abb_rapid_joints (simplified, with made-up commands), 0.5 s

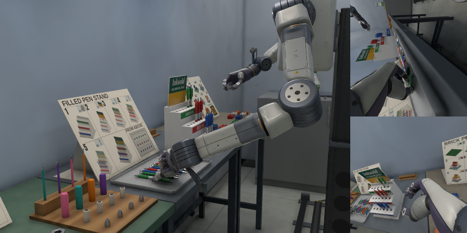R joints 15 97 -56 129 -119 -6 -104, 389 -250 1072, 5 82 -57, 99 -11 -8, 30, tips 15 24 124, 24 69 126, 7 69 125, -10 40 66, -22 39 60. L joints -18 42 5 77 -60 51 13, 438 428 835, 82 -1 -57, 1 100 0, 0, tips 15 -36 124, 16 -58 126, 6 -44 72, -10 -40 64, -21 -40 57. Torso joints 845. Base. Camera -65 1373 1221, 41 -89 -17, -91 -42 -1
T_ROB_R: MoveAbsJ [14.6,97.1,-56.2,129.0,-119.0,-6.0,-103.5], v10, fine, tool0;
T_ROB_R: g_MoveTo 30.3;
T_ROB_R: Set_thumb [15.1,24.0,123.9];
T_ROB_R: Set_index [23.6,69.3,125.5];
T_ROB_R: Set_middle [6.6,69.3,125.1];
T_ROB_R: Set_ring [-10.1,40.2,66.2];
T_ROB_R: Set_little [-21.6,38.7,59.9];
T_ROB_L: MoveAbsJ [-17.8,42.2,4.8,77.2,-60.2,50.6,13.3], v10, fine, tool0;
T_ROB_L: g_MoveTo 0.0;
T_ROB_L: Set_thumb [15.1,-36.4,124.2];
T_ROB_L: Set_index [15.6,-58.5,125.9];
T_ROB_L: Set_middle [6.3,-43.9,71.8];
T_ROB_L: Set_ring [-9.8,-39.9,63.6];
T_ROB_L: Set_little [-21.3,-39.6,57.3];
Set_torso [844.8];
Set_base [0.0,0.0,0.0];

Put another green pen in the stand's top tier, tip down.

T_ROB_R: MoveAbsJ [14.4,97.2,-56.2,129.0,-119.2,-6.2,-103.4], v10, fine, tool0;
T_ROB_R: g_MoveTo 31.0;
T_ROB_R: Set_thumb [15.1,23.2,124.8];
T_ROB_R: Set_middle [6.6,69.3,125.0];
T_ROB_R: Set_ring [-10.2,40.3,65.9];
T_ROB_R: Set_little [-21.4,38.6,59.9];
T_ROB_L: MoveAbsJ [-21.2,44.3,5.5,84.2,-59.7,46.6,21.3], v60, fine, tool0;
T_ROB_L: Set_thumb [15.9,-39.8,123.5];
T_ROB_L: Set_index [16.6,-52.8,124.5];
T_ROB_L: Set_middle [6.3,-43.9,69.0];
T_ROB_L: Set_ring [-9.8,-40.3,62.0];
T_ROB_L: Set_little [-21.3,-39.6,55.5];
Set_base [0.0,-0.1,0.0];
